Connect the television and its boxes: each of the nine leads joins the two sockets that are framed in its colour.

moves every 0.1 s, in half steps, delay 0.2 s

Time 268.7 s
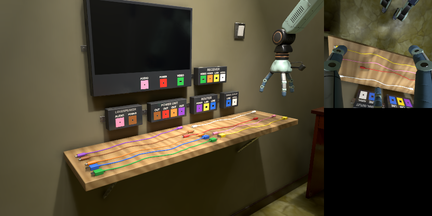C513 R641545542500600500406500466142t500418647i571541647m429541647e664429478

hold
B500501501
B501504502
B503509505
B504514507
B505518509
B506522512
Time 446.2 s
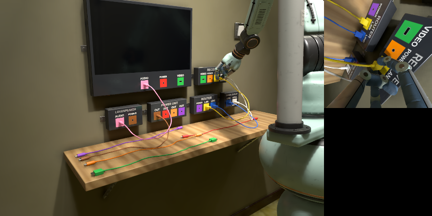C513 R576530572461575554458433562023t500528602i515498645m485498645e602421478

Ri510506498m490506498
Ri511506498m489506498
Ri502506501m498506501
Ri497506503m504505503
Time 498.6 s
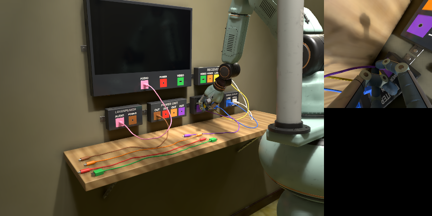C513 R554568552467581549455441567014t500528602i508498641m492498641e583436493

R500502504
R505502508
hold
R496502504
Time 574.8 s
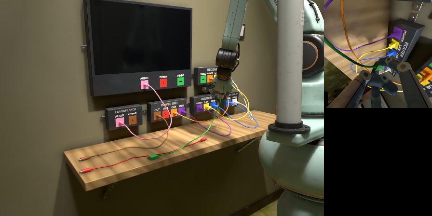C513 R568551536505576565505435576023t500528602i515501646m485501645e580422472

R504468518500464500500
R502466516500464500500
R499468514502466500500
R495470513502468500500
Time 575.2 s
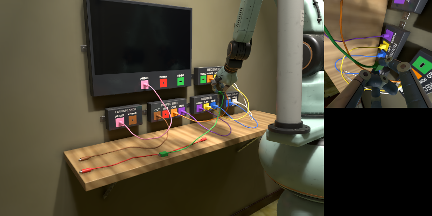C513 R570543540486576564485435574023t500528602i515501646m485501645e591417468

R491470513500470500500
R486470518502472502500
R477472528502472502500
R466472542502476502500
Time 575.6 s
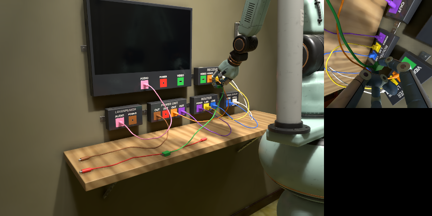C513 R568536543472576559468434568023t500528602i515501646m485501645e596415464

R464480544502484500500
R468490539
R482498522
R495500507500498502500
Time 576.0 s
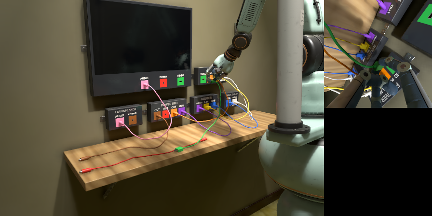C513 R561531552463575556459433562023t500528602i515501646m485501645e597415466

hold
hold
R496498504502500502500
R491494511502502504500
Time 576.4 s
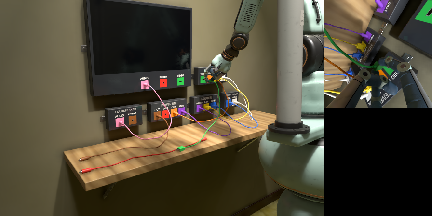C513 R560531554462574555459433562023t500528602i515501646m485501645e596416468

R491494513503502506500
R493494511505500506500
R493496511502500504500
R493498509
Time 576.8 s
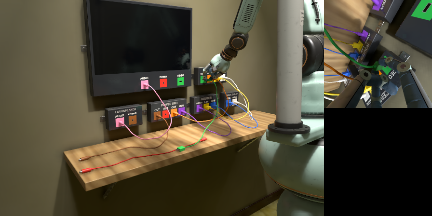C513 R558530556461572557461431561023t500528602i515501646m485501645e596417469

R495500507
R497500506
R495500507
R495500509
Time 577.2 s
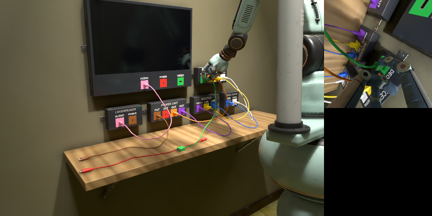C513 R557530557460571558462430560023t500528602i515500645m485500645e595417470

R493500511
R493502511
R493502509
hold
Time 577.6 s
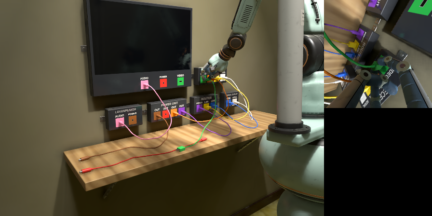C513 R556530558460571557462430560023t500528602i515498644m485497644e595418470

hold
hold
hold
R493500511
R491500515
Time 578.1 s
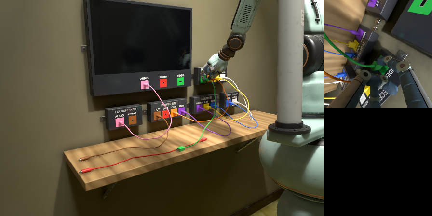C513 R556530559460571557462430560023t500528602i515497644m485496643e595418471

R490500517
R488500517
hold
hold
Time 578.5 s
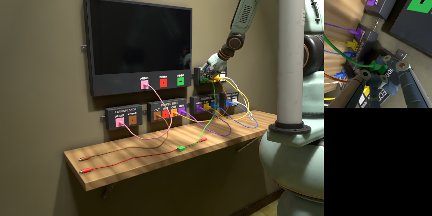C513 R555529560460571557462430560024t500528602i516494643m486494642e595418471

R498502502
R502502496
R505502493
R505502491
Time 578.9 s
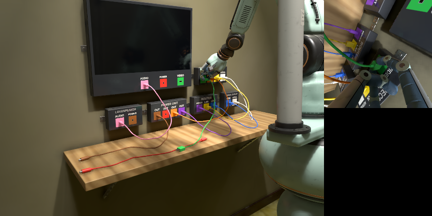C513 R555529560460571557462430560024t500528602i516496644m486495643e594418471

R503502494
hold
R502500498
hold
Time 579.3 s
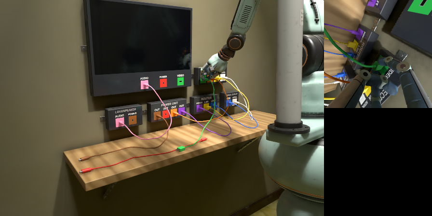C513 R556530559460571558462430560023t500528602i515500646m485499645e595418471

hold
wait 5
Ri511506499m490506499
Ri510506498m490506498
Ri510506498m490506498
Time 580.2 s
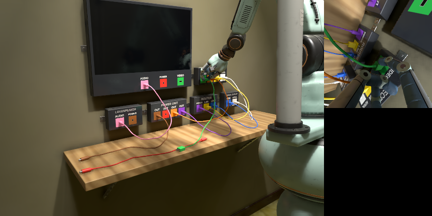C513 R556530559460571558462430560023t500528602i516501646m485500645e595418471

Ri510508500m488509500
Ri503506502m496507502
Ri499505502m501506503
Ri496503502m504503503
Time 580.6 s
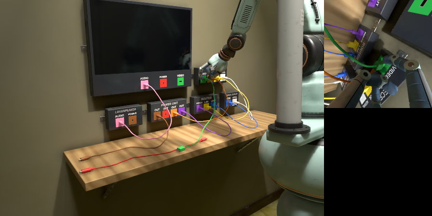C513 R556530559460571558462430560038t500528602i526507644m475506643e595418470

hold
Ri497501501
Rm502500500
hold
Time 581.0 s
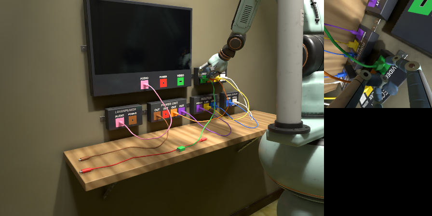C513 R556530559460571558462430560040t500528602i525513646m475513646e595418470

hold
R512492477500498500500
R523484451500492500500
R521488432500480500500
R512498422500470498500
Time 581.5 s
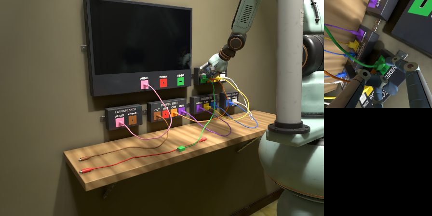C513 R557529557459571557462430560038t500528602i523513647m477513646e596417469

R501510428500464498500
R492518437498462498500
R486526443498462498500
R481530446498462498500
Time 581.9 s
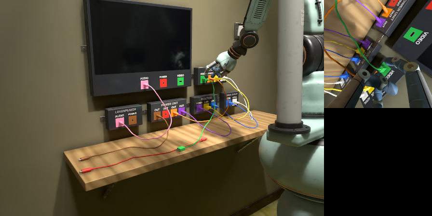C513 R559528541450571549450430551038t500528602i523513647m477513646e600413461

R477534448498464496500
R475538446500464496500
R471542447500462498500
R469546447498462498500
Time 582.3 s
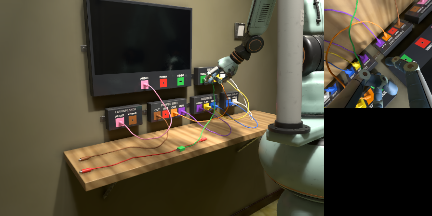C513 R555535528440573532436432536038t500528602i523513647m477513646e599415464

R466550445498464496500
R464552443500464496500
R464552443500464496500
R462554441500462496500
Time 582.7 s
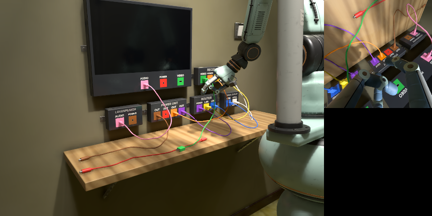C513 R548545516435575514427433517038t500528602i523513647m477513646e596419473

R462552443500462496500
R462552443500464496500
R462548443500464498500
R464544441500462498500
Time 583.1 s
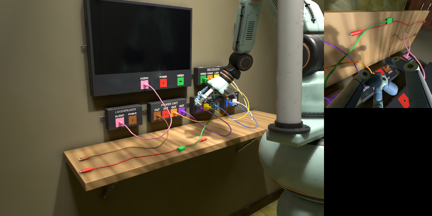C513 R540556503436577496423436495038t500528602i523513647m477513646e588426482

R466538443500464498500
R466534445500464500500
R469534447500464500500
R469534449500464500500
